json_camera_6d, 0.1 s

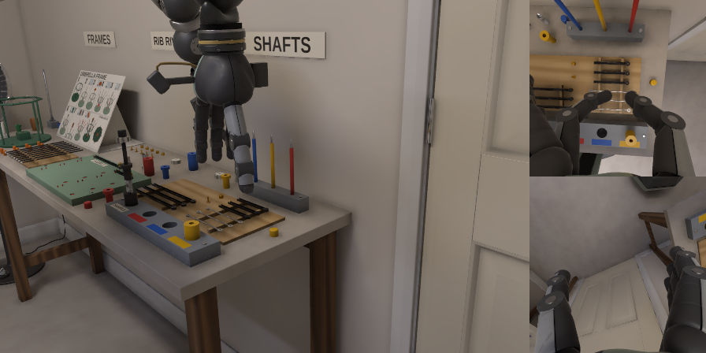R -48 -17 662, 4 95 32, -33 -29 90, 126, tips 0 -75 145, 23 74 147, 0 74 147, -23 74 147. L -72 -80 1079, 29 77 56, 65 27 -71, 16, tips 0 19 144, 23 -101 130, 0 -15 145, -23 -101 130. Base. Camera 465, -4 -95 -32
{"right": {"position": [-0.048, -0.017, 0.662], "rotation": [-0.943, 0.137, -0.304, -0.331, -0.288, 0.899], "gripper": 0.126, "thumb": [0.000, -0.075, 0.145], "index": [0.023, 0.074, 0.147], "middle": [0.000, 0.074, 0.147], "ring": [-0.023, 0.074, 0.147]}, "left": {"position": [-0.072, -0.080, 1.079], "rotation": [0.704, -0.571, 0.422, 0.647, 0.272, -0.712], "gripper": 0.016, "thumb": [0.000, 0.019, 0.144], "index": [0.023, -0.101, 0.130], "middle": [0.000, -0.015, 0.145], "ring": [-0.023, -0.101, 0.130]}, "base": [0.000, 0.000, 0.000]}

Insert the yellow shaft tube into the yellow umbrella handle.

{"right": {"position": [-0.048, -0.017, 0.662], "rotation": [-0.943, 0.138, -0.304, -0.332, -0.287, 0.899], "gripper": 0.126, "thumb": [0.000, -0.075, 0.145], "index": [0.023, 0.074, 0.147], "middle": [0.000, 0.074, 0.147], "ring": [-0.023, 0.074, 0.147]}, "left": {"position": [-0.043, -0.107, 1.116], "rotation": [0.715, -0.567, 0.408, 0.634, 0.281, -0.720], "gripper": 0.011, "thumb": [0.000, 0.015, 0.143], "index": [0.023, -0.101, 0.130], "middle": [0.000, -0.009, 0.144], "ring": [-0.023, -0.101, 0.130]}, "base": [0.000, 0.000, 0.000]}
